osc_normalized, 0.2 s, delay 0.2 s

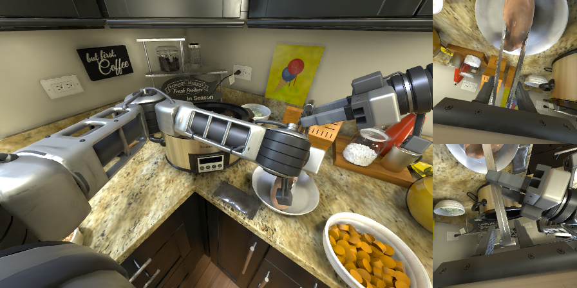R 480 2 273, 11 82 -56, -99 14 1, 40. L 481 6 166, 81 -15 -57, 13 99 -7, 43. Base. Head 28 38. Camera 116 41 436, 70 37 -62, 47 -88 0

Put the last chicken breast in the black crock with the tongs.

[-0.042, -0.191, 0.023, -0.014, 0.013, -0.110, 0.28, 0.000, 0.000, 0.000, 0.000, 0.000, 0.000, 0.37, 0.000, 0.000, 0.000, 0.000, 0.000]
